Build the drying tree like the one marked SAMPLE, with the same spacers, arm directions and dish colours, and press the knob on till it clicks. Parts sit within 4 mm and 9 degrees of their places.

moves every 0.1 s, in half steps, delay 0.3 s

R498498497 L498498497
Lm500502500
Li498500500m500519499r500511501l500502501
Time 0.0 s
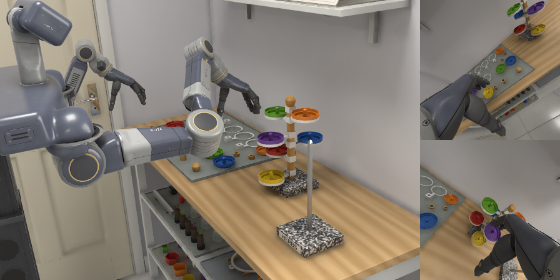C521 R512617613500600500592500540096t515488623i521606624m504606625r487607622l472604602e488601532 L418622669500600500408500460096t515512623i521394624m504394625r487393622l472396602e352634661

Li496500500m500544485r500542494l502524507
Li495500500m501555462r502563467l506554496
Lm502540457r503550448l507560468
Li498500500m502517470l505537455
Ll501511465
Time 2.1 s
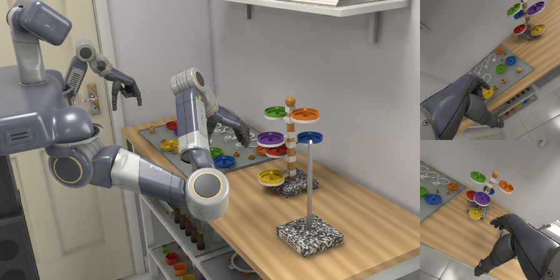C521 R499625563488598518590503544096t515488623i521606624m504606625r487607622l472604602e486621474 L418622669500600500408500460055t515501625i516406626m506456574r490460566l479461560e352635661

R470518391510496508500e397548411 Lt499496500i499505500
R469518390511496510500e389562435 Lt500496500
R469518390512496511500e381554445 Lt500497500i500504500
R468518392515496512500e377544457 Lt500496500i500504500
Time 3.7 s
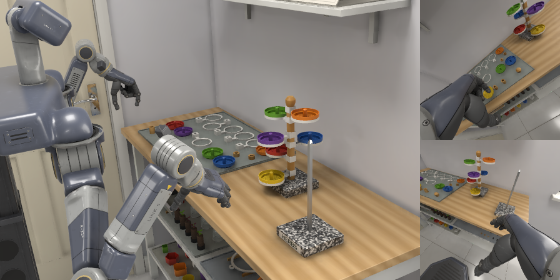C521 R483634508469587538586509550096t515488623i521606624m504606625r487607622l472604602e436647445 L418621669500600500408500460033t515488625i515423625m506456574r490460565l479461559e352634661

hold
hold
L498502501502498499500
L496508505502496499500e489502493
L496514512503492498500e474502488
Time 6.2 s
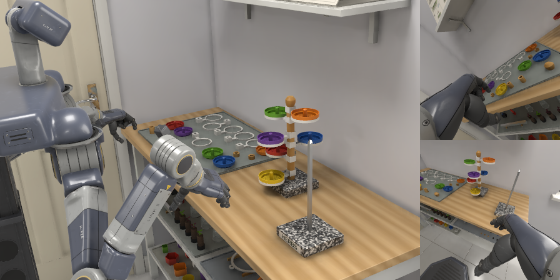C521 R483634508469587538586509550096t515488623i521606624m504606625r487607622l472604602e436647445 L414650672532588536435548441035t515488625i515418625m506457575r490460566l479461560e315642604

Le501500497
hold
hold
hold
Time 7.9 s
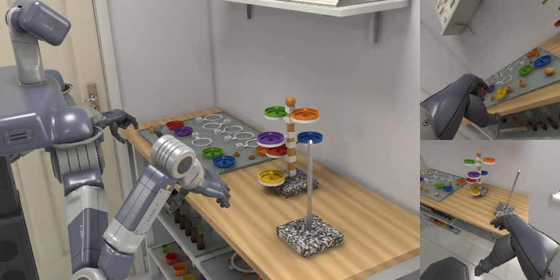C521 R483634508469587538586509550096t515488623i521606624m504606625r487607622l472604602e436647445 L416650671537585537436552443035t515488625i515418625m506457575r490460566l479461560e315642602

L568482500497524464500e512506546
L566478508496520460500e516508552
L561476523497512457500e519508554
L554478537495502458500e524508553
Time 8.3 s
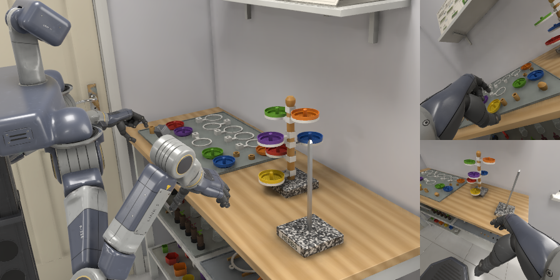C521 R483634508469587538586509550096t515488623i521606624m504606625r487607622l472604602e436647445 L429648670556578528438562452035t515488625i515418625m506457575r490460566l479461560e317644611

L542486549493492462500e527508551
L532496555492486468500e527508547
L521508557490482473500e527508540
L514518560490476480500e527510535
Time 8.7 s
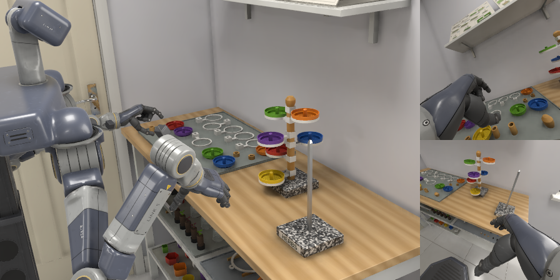C521 R483634508469587538586509550096t515488623i521606624m504606625r487607622l472604602e436647445 L443643676578558521456577453035t515488625i515418625m506457575r490460566l479461560e322646623

L508520547493480488500e523508526
L502518534493484493500e515504517
L500510519
hold
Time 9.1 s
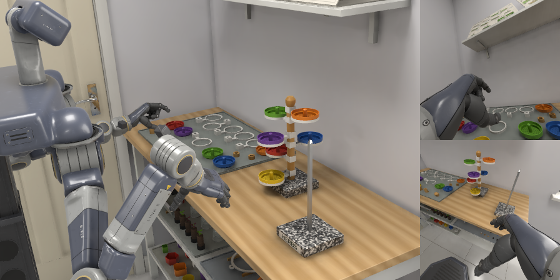C521 R483634508469587538586509550096t515488623i521606624m504606625r487607622l472604602e436647445 L448644688584546529476579444035t515488625i515418625m506457575r490460566l479461560e328647631

hold
hold
hold
hold
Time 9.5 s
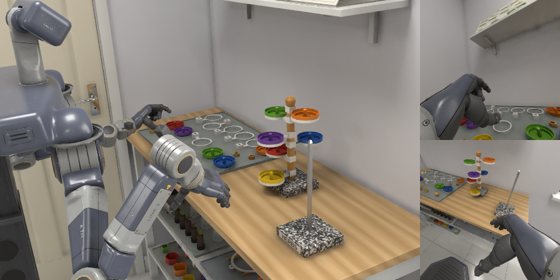C521 R483634508469587538586509550096t515488623i521606624m504606625r487607622l472604602e436647445 L449646692583545532481578441035t515488625i515418625m506457575r490460566l479461560e329648632

L496498498
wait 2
L500498496499498498500i500501500
L499496475499496491500
L499492449499494484500t500499500e503530456
L499486423501490476500t500494500i500505500m500500499r500500499l500500499e503534444
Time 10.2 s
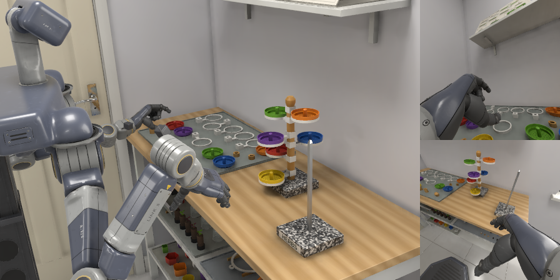C521 R483634508469587538586509550096t515488623i521606624m504606625r487607622l472604602e436647445 L448646692583545533481578441035t515488625i515418625m506457575r490460566l479461560e329647631

L502482405505488471500t500498500i500502500r499500500l499500500e506532445
L511476401508488467500t501494499i501507499m500500499r500500499l500500499e517534456
L524470410508488467500t500500499i500499500r500500501l500500501e540542470
L550458436505486471500t500501500i500499500l501500500e583566470
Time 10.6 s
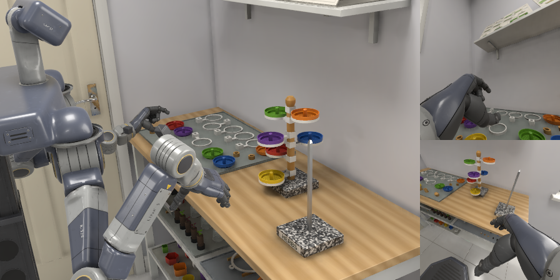C521 R483634508469587538586509550096t515488623i521606624m504606625r487607622l472604602e436647445 L449644679587533538496580440031t515485625i515421625m506457574r490460566l479461559e330654620

L576448462502484473500t500502500i500498500m500500501e625582458
L584448476503482475500
L582450480507484477500t500499500i500501500
L581462494504498483500t500495500i500504500m500500499r500500499
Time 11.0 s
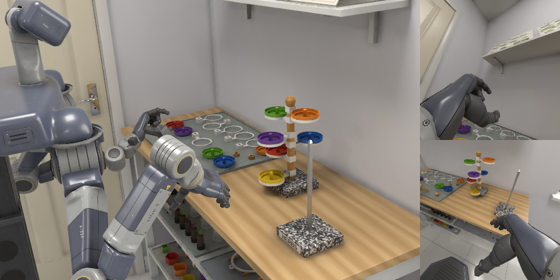C521 R483634508469587538586508550096t515488623i521606624m504606625r487607622l472604602e436647445 L457635663587510548521581445030t515484624i515422625m506457574r490460566l479461560e347668612

L582478515500514493500t500498500i500501500m500500499
L577494530497526502500t500495500i500504500
L571506538495534508500t500501500i499500500m500500501
L558508537496532509500t500501500
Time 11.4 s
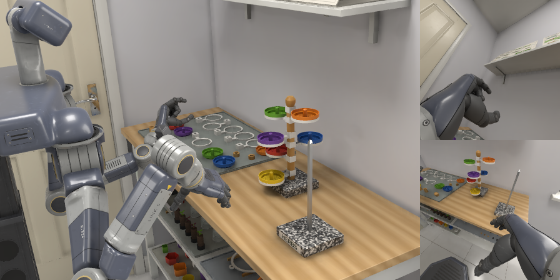C521 R483634508469587538586509550096t515488623i521606624m504606625r487607622l472604602e436647445 L476625661584497554535578449026t515482624i515425625m506457574r490460566l479461559e377676594

L544508534496524509500i500499500
L537506526497520507500
L533506522497520507500t500499500i500501500
L524508523494518509500t500494499i500506499m500500498r500500499l500500499
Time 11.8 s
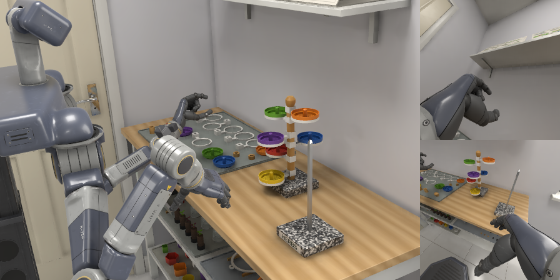C521 R483634508469587538586509550096t515488623i521606624m504606625r487607622l472604602e436647445 L491626667594502535520579441026t515481624i515425625m506457574r490460566l479461559e391674594

L515508524489516509500t500499500i500501500m500500499r500500501l500500501
L510508524487514510500l500500501
L493512526483510515500m500500501r500500501
L474512526478506521500e461496555
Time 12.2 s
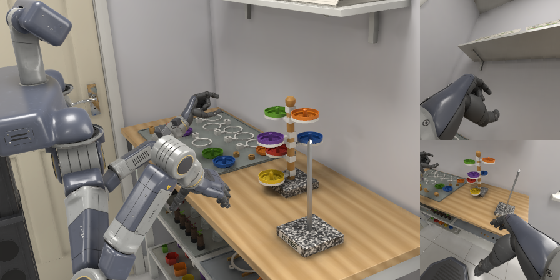C521 R483634508469587538586509550096t515488623i521606624m504606625r487607622l472604602e436647445 L499628672597509521507577437021t515479624i515428625m506457574r490460565l479461559e392674606

L464512525473506524500
L461514524474504526500
L465512519477508528500
L468510520479508530500
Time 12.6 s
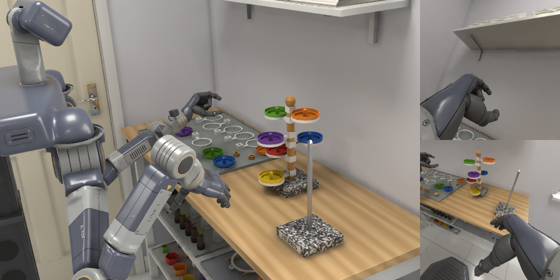C521 R483634508469587538586509550096t515488623i521606624m504606625r487607622l472604602e436647445 L496631677596524513493567426024t515480624i515426625m506457574r490460567l479461560e385673618

L469510522481508530500t500495500i500504500m500500499r500500499l500500499
L468512520481510530500t500499500i500501500m500499500
L468510520484512531500
L469508522487512532500m500500501
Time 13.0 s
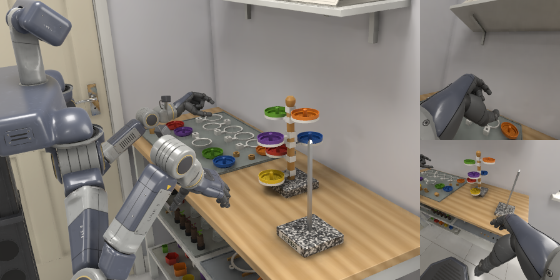C521 R483634508469587538586509550096t515488623i521606624m504606625r487607622l472604602e436647445 L489634682589545502477550417024t515480624i515426625m506457574r490460567l479461560e381670628

L470510521488512533500
L470510521488512533500e492456564
L472510520490514532500
L472510520492516533500
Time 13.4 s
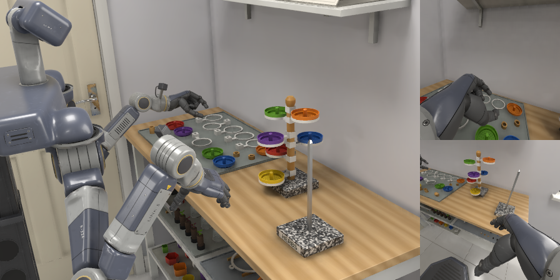C521 R483634508469587538586509550096t515488623i521606624m504606625r487607622l472604602e436647445 L482638686576564489460533415023t515479624i515427625m506456574r490460566l479461559e380663640

L474508519494516532500t500495500i500504500m500500499
L476508518496516531500t500499500i500501500m499500500
L481508514498514527500m499500500
L485504510498512520500t500502500m500500501
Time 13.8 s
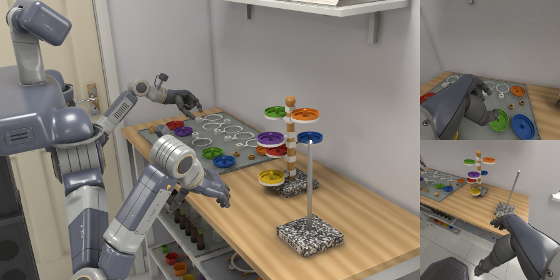C521 R483634508469587538586509550096t515488623i521606624m504606625r487607622l472604602e436647445 L476641689556579476445515418022t515479624i515427625m506457574r490460566l479461559e379653652

L488502507500508514500
L492502505499504510500
hold
hold
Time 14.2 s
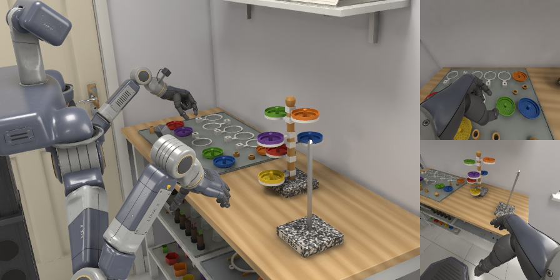C521 R483634508469587538586509550096t515488623i521606624m504606625r487607622l472604602e436647445 L471643692539587470435502424021t515478624i515428625m506457574r490460566l479461559e380646658

hold
B502498499
B510490495
B520478490
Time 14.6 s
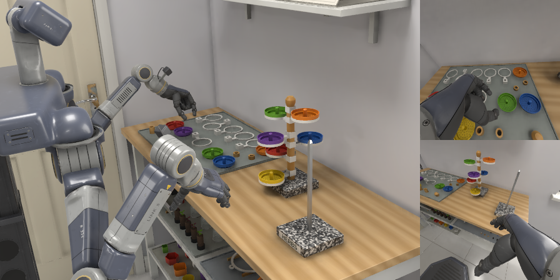C521 R483634508469587538586509550096t515488623i521606624m504606625r487607622l472604602e436647445 L471643693535588469434500425021t515479624i515428625m506457575r490460566l479461559e380646659

B530468485
B535462482
R507504493 B536461481
B532465483
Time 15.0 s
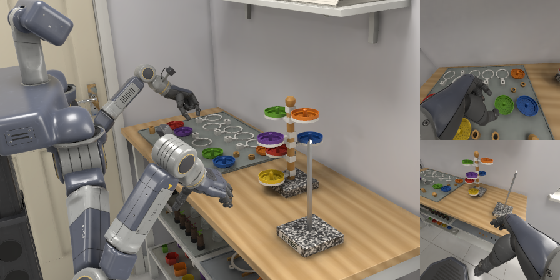C521 R488633503470587538587508549096t515488623i521606624m504606625r487607622l472604602e443647439 L480643688535588468433500426021t515479624i515428625m506457575r490460566l479461559e394646654

B525473487
B515484492
hold
hold
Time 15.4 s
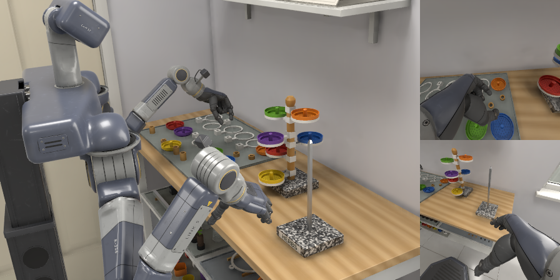C521 R509635487471587541589509544096t515488623i521606624m504606625r487607622l472604602e457647428 L510643672532589467429500430021t515479624i515428625m506457575r490460566l479461559e418646645

hold
hold
hold
hold
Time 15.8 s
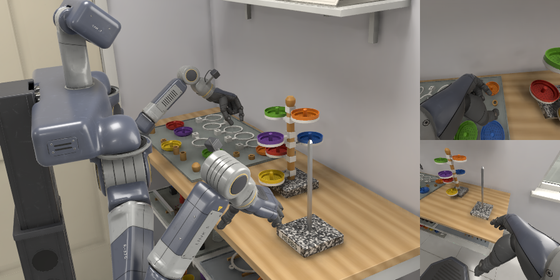C521 R509634485472587541590508543096t515488623i521606624m504606625r487607622l472604602e457647427 L512643671533588466428500430021t515479624i515428625m506457575r490460566l479461559e420646644

hold
hold
hold
hold
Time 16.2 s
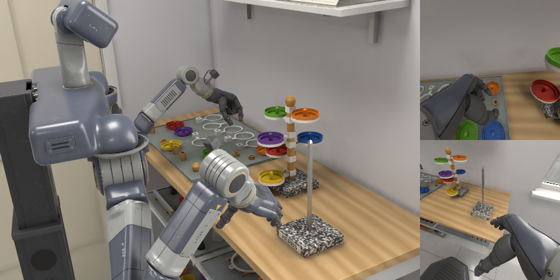C521 R510634485472587541590509543096t515488623i521606624m504606625r487607622l472604602e458647427 L514643670533588466428500430021t515479624i515428625m506457575r490460566l479461559e420646644

L497520514
L493544530
L486566546
L483578555
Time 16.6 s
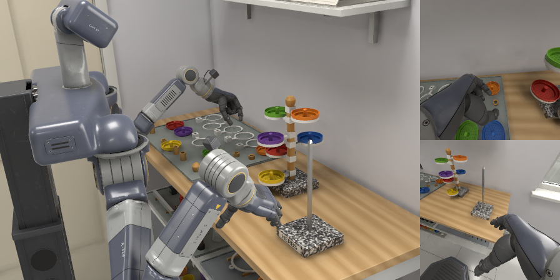C521 R510634485472587541590509543096t515488623i521606624m504606625r487607622l472604602e458647427 L513643671533588466428500430021t515479624i515428625m506457575r490460566l479461559e420646644

L484584557
L484578554500502500500
L489560542
L493536526e497498502
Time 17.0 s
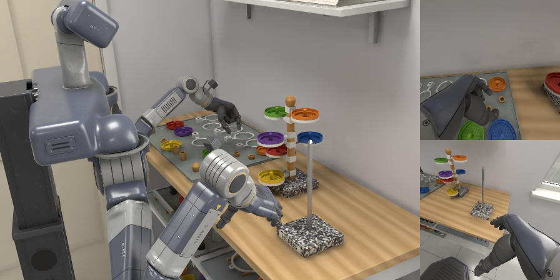C521 R510634485472587541590509543096t515488623i521606624m504606625r487607622l472604602e458647427 L511659681533588466428500430021t515479624i515428625m506457575r490460566l479461559e418650640

L496518512
L496506505
hold
hold
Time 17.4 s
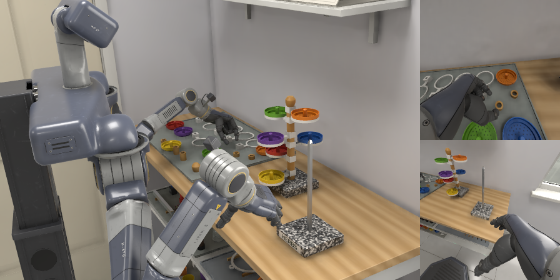C521 R510634485472587541590509543096t515488623i521606624m504606625r487607622l472604602e458647427 L509671689532588465427499431021t515479624i515428625m506457575r490460566l479461559e418650640

L506514491
L512530485
L514538484
L513538487t500496500i500503500
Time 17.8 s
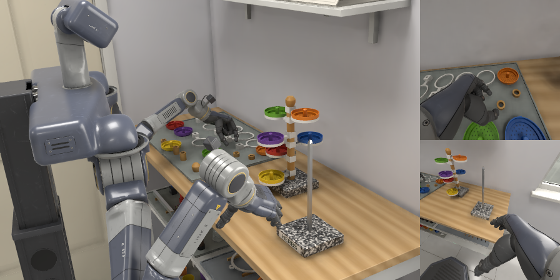C521 R510634485472587541590509543096t515488623i521606624m504606625r487607622l472604602e458647427 L509671690532588466428500431021t515479624i515428625m506457575r490460566l479461559e418651640

L508534490502500499500t500495500i500504500
L503528493i500504500
L501516497t500496500i500504500
Lt500496500i500504500
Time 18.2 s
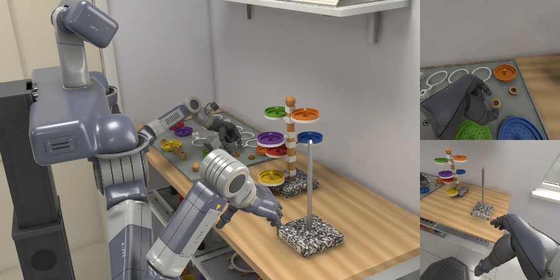C521 R510634485472587541590509543096t515488623i521606624m504606625r487607622l472604602e458647427 L512680687532588466427500431019t515477624i515429625m506457575r490460566l479461559e419654637

Li500504500
Lt500496500i500504500
Lt499495500i500505500
L501502497t499494500i500505500
